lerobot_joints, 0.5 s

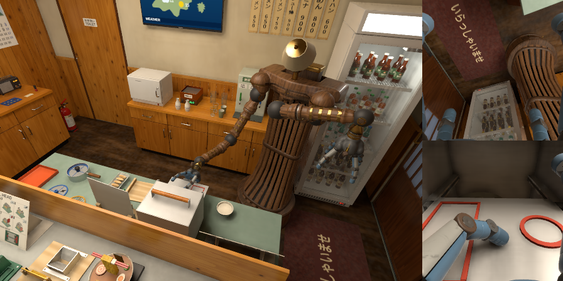R joints 29 23 -35 81 72 -23 76, 946 -174 165, 90 42 -4, 28 -66 -70, 2, tips 0 17 153, 110 0 179, -6 39 191, -36 8 190. L joints -21 109 66 110 -117 -104 44, 485 520 543, -1 0 -100, 77 -64 0, 195, tips 0 110 179, 110 0 179, 0 -110 179, -110 0 179. Torso joints 369. Base. Camera 1583 599 1319, -60 -53 -60, -68 73 3
{"right_j1.pos": 29.5, "right_j2.pos": 23.4, "right_j3.pos": -34.8, "right_j4.pos": 80.7, "right_j5.pos": 72.4, "right_j6.pos": -23.2, "right_j7.pos": 76.5, "right_grip.pos": 1, "right_thumb_x.pos": 0.0, "right_thumb_y.pos": 17.0, "right_thumb_z.pos": 152.6, "right_index_x.pos": 109.7, "right_index_y.pos": 0.1, "right_index_z.pos": 178.9, "right_middle_x.pos": -5.7, "right_middle_y.pos": 38.8, "right_middle_z.pos": 190.8, "right_ring_x.pos": -36.2, "right_ring_y.pos": 7.9, "right_ring_z.pos": 190.4, "left_j1.pos": -21.5, "left_j2.pos": 109.0, "left_j3.pos": 66.3, "left_j4.pos": 109.8, "left_j5.pos": -116.8, "left_j6.pos": -104.4, "left_j7.pos": 44.4, "left_grip.pos": 100, "left_thumb_x.pos": 0.0, "left_thumb_y.pos": 109.7, "left_thumb_z.pos": 178.9, "left_index_x.pos": 109.7, "left_index_y.pos": 0.0, "left_index_z.pos": 178.8, "left_middle_x.pos": 0.0, "left_middle_y.pos": -109.8, "left_middle_z.pos": 178.8, "left_ring_x.pos": -109.8, "left_ring_y.pos": 0.0, "left_ring_z.pos": 178.8, "t1.pos": 368.6, "forward.pos": 0.0, "left.pos": 0.0, "turn_left.pos": 0.0}

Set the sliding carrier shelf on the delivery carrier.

{"right_j1.pos": 26.2, "right_j2.pos": 27.1, "right_j3.pos": -34.5, "right_j4.pos": 75.1, "right_j5.pos": 77.9, "right_j6.pos": -20.1, "right_j7.pos": 72.7, "right_grip.pos": 0, "right_thumb_x.pos": 0.0, "right_thumb_y.pos": 20.7, "right_thumb_z.pos": 147.9, "right_index_x.pos": 109.4, "right_index_y.pos": 0.1, "right_index_z.pos": 178.5, "right_middle_x.pos": -0.4, "right_middle_y.pos": 32.2, "right_middle_z.pos": 189.3, "right_ring_x.pos": -31.6, "right_ring_y.pos": 3.6, "right_ring_z.pos": 189.4, "left_j1.pos": -21.5, "left_j2.pos": 109.0, "left_j3.pos": 66.3, "left_j4.pos": 109.9, "left_j5.pos": -116.8, "left_j6.pos": -104.4, "left_j7.pos": 44.3, "left_grip.pos": 100, "left_thumb_x.pos": 0.0, "left_thumb_y.pos": 109.7, "left_thumb_z.pos": 178.9, "left_index_x.pos": 109.7, "left_index_y.pos": 0.0, "left_index_z.pos": 178.8, "left_middle_x.pos": 0.0, "left_middle_y.pos": -109.8, "left_middle_z.pos": 178.8, "left_ring_x.pos": -109.8, "left_ring_y.pos": 0.0, "left_ring_z.pos": 178.8, "t1.pos": 368.6, "forward.pos": 0.0, "left.pos": 0.0, "turn_left.pos": 0.0}
